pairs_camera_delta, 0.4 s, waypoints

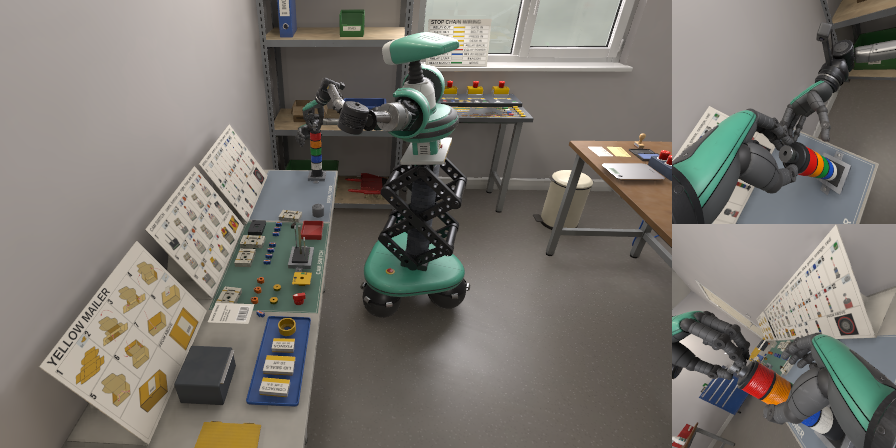R -115 -412 1993, 43 51 -74, -90 25 -36, 71, tips 15 4 125, 21 90 125, 4 90 125, -12 91 121, -28 92 108. L -93 -445 1920, 2 83 55, 78 33 -53, 28, tips 15 -25 124, 23 -68 125, 6 -69 125, -10 -40 63, -22 -39 57. Base. Camera 942, -1 -84 -55

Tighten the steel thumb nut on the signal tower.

R: position x=+0 y=+1 z=+0 rotation rx=+0.5 ry=+0.1 rz=+0.3 grip=+1 thumb thumb_x=+0 thumb_y=+0 thumb_z=+0 index index_x=+0 index_y=+0 index_z=+0 middle middle_x=+0 middle_y=+0 middle_z=+0 ring ring_x=+0 ring_y=-1 ring_z=+0 | L: position x=-1 y=-1 z=+2 rotation rx=-1.1 ry=-45.0 rz=-29.3 grip=-2 thumb thumb_x=+1 thumb_y=-1 thumb_z=+0 index index_x=+0 index_y=+1 index_z=+0 middle middle_x=+0 middle_y=+3 middle_z=+0 ring ring_x=+0 ring_y=+0 ring_z=+1 little little_x=+0 little_y=+0 little_z=+2 | base forward=+0 left=+0 turn_left=+0.0
